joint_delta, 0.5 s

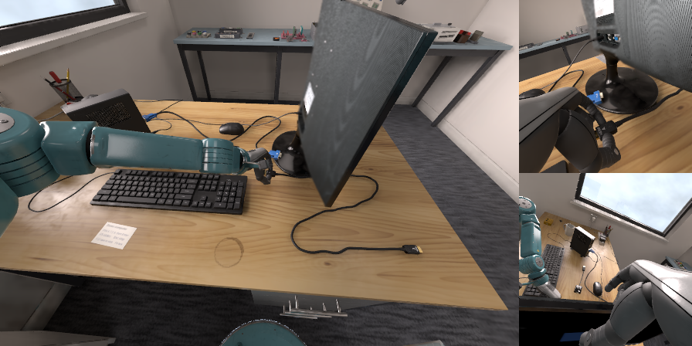R joints 137 16 -44 11 82 -112 -33, 616 -239 422, -19 17 -97, 64 77 1, 49, tips 15 3 124, 16 91 125, 6 44 74. L joints 109 18 -111 100 47 -37 102, 560 -78 31, -12 -46 -88, -96 27 -1, 7, tips 18 -33 106, 18 -64 107, 6 -45 62. Torso joints 144. Base. Camera 223 -8 441, 65 -7 -76, -10 -99 0

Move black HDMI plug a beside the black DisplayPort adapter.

R500500500500500500500501t500500500i500500500m500500501 L572520365363952741032493t501490496i502510496m500501501 B500500500
